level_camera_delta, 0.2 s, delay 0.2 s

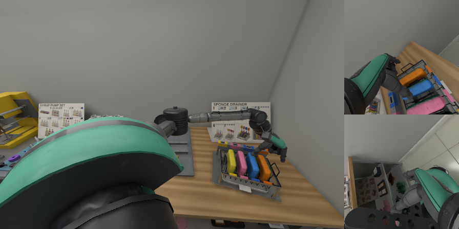R 150 720 -264, 11 9 99, 71 69 -14, 96, tips 15 -12 123, 21 106 124, 4 106 125, -13 107 122, -28 104 102. L 423 441 365, -1 100 1, -95 -2 32, 71, tips 15 12 123, 15 -104 124, 6 -43 76, -10 -40 66, -21 -39 59. Base. Head 63 28. Camera 1421, -2 49 87, 100 4 0

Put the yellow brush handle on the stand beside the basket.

Rt500500500i500500500m500500500r500500500l500500500 L486482503498504502484t501488502i500512501m500500498r500500500l501500500 B500500500 E499500
